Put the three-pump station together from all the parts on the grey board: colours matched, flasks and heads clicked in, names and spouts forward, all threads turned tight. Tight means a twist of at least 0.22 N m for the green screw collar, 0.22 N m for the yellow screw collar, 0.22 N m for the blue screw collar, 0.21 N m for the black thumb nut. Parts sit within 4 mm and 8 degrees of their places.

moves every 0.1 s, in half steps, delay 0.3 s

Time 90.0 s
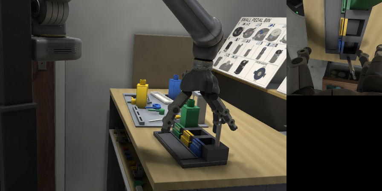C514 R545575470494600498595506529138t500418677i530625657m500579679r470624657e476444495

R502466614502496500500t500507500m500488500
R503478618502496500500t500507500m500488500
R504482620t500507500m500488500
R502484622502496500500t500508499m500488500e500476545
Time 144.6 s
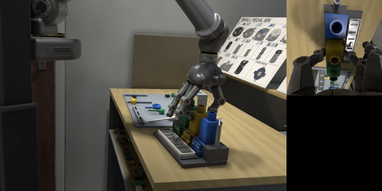C514 R555575491497600498404497471042t500466675i530595676m500532677r470595676e493443534

R496526501
R496516501
R498508500
R498502500
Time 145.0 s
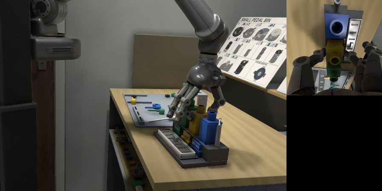C514 R555575491498600498404497471042t500467674i530595676m500532677r470595676e493443534

R498500500
hold
hold
Rt500519494m500469490
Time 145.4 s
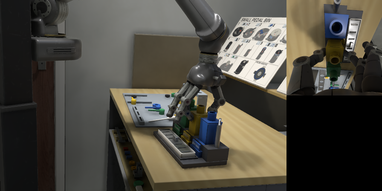C514 R555575491497600499404497471042t500466675i530595676m500532677r470595676e493443534

Rt500501500m500499500
Rt500499500m500501500
Rt500498500m500502500
Rt500497500m500502500
Rt500495500i500509496m500505500r500508496
Rt500494500i500519490m500505500r500518490
Rt500496501i500520488r500520488
R500496500i500516489m500502501r500518488
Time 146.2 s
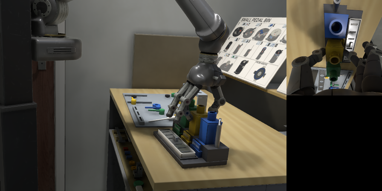C514 R554575491497600499404496471051t500462675i530597675m500536677r470597675e493443534

R500478500i500512491r500512491
R499458504502494500500i500508493r500507494
R496436521502470498500i500505496r500504496
R494424540502444498500i500502498e452440504
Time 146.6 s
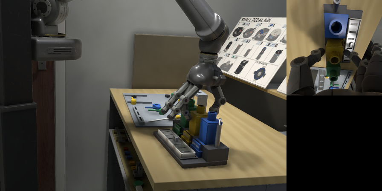C514 R554573491497600499404496471059t500458676i530620661m500540678r470620661e492442534

R492438557501424496500i500504496
R490460566503412493500i500503497
R490480568501408494500i500503497
R492488567499406494500i500504496
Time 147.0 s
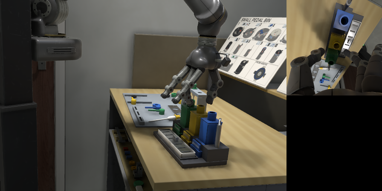C514 R553559499500600499422499437059t500458676i530622659m500540678r470624657e483430535

R491494570499406494500
R490496568498406492500
R492500567496408491500e475480489
R490500568494408491500e477484489
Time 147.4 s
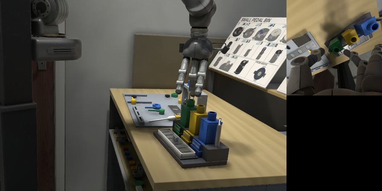C514 R552556514505600500483501401059t500458676i530622659m500540678r470624657e475423535

R490502568492408492500e480486494
R492502567492408492500e483488496
R490502568490408492500e487490497
R490502566488408490500
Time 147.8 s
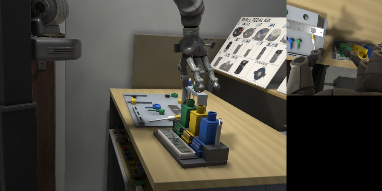C514 R550556529512599501552495415059t500458676i530622659m500540678r470624657e470419534

R490500568488408490500
R490500568486410491500
R492502567483410489500
R492502567483410489500
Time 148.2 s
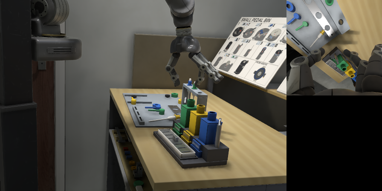C514 R548556544517598503594484470059t500458676i530622659m500540678r470624657e467417534

R490504568481410490500
R490504568481410490500
R491510570479410490500e506504511
R492518567477412489500e514508517
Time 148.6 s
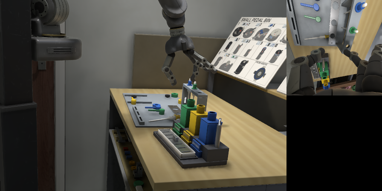C514 R546556559523597503589477540059t500458676i530622659m500540678r470624657e467416537

R494532567477412487500
R494544567477414487500
R496560556477426491500
R498574546482442492500
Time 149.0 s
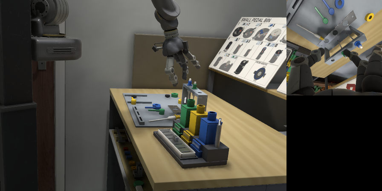C514 R544561574529596505540483590059t500458676i530622659m500540678r470624657e470418541

R501572534486456493500e536536578
R501552522491474496500e522528565
R502536510495490497500e510520557
R503532503499494496500
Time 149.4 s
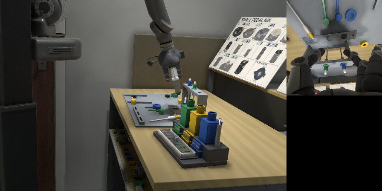C514 R544576584532594506492496600059t500458676i530622659m500540678r470624657e478425556

R501536504498494498500
R502534508498494498500
R503536503
R507532503
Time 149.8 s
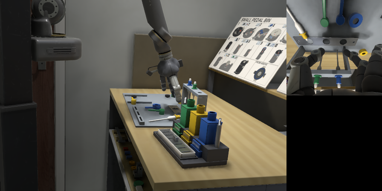C514 R544584586533594506485499599059t500458676i530622659m500540678r470624657e480430570

R506524501
R506512499
hold
hold
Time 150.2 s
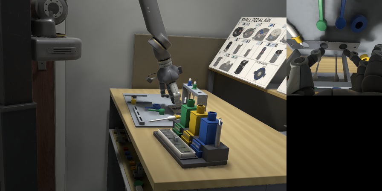C514 R545591587534594506483499599059t500458676i530622659m500540678r470624657e479437585

R502508502i500503498m500499500
R506516501t500504500i500502498m500493499r500499501
R508522500t500501500i500502498m500499500r500501500
R508522500t500506499i500499501m500492498r500498502
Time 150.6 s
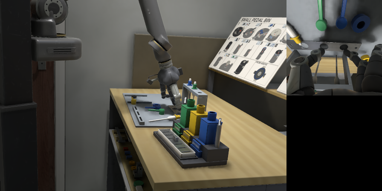C514 R546592587534594506483500599059t500458676i530623659m500540678r470624657e480438586

R506516499t500501500i500501499m500502500r500501500
R502512502t500499500
R500508516
R497508533t500497501
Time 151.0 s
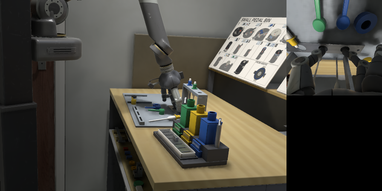C514 R547596587534594506484500599049t500462675i530624658m500534677r470624658e482442589

R494508546
R489508554m500503501
R488508556t500501500m500501501
R488508556t500506499i500497502m500495499r500499500
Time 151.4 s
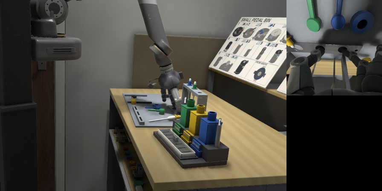C514 R547596592534594505484501599057t500456676i530625657m500536677r470624658e481442591

R487508554t500510498i500493506m500490498r500495504
R490508556t500512498i500493506m500490498r500492507
R490506556t500503500i500503498m500509502r500505496
R489506552t500501501m500512502r500505495
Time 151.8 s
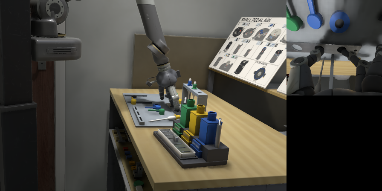C514 R544596602534594505484501599050t500457676i530622659m500530676r470619662e479442594

R491506535t500500501m500510502r500505496
Rt500501501m500508501r500505496
Rm500506501r500505496
R500500500500500500500m500506501r500504496
